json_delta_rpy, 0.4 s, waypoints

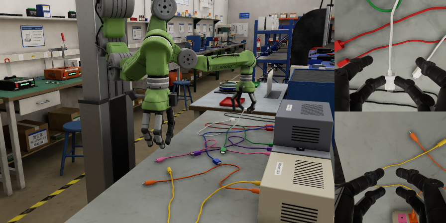R 359 -438 191, 0 0 -100, 0 100 0, 18, tips 18 -17 147, 18 17 147, -18 17 147, -18 -17 147. L 433 415 87, 0 -1 -100, -99 12 0, 70, tips 18 49 147, 18 -37 149, -18 -13 145, -18 14 145. Base. Camera 723 -1170 487, -40 88 -25, 91 41 -2

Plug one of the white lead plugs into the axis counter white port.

{"right": {"position": {"x": 0.0, "y": 0.0, "z": -0.1}, "thumb": {"thumb_x": 0.4, "thumb_y": -0.7, "thumb_z": 0.3}, "index": {"index_x": 0.0, "index_y": 0.5, "index_z": 0.2}, "middle": {"middle_x": 0.0, "middle_y": -0.3, "middle_z": -0.1}, "ring": {"ring_x": 0.0, "ring_y": 0.1, "ring_z": 0.0}}, "left": {"position": {"x": 1.3, "y": 12.5, "z": 6.8}, "rotation": {"roll": 0.1, "pitch": 0.0, "yaw": 0.0}, "thumb": {"thumb_x": 0.0, "thumb_y": 0.1, "thumb_z": 0.0}, "index": {"index_x": 0.0, "index_y": -0.4, "index_z": 0.0}, "middle": {"middle_x": 0.0, "middle_y": 39.8, "middle_z": -26.6}, "ring": {"ring_x": 0.0, "ring_y": -40.1, "ring_z": -26.7}}, "base": {"forward": 0.0, "left": 0.1, "turn_left": 0.0}}
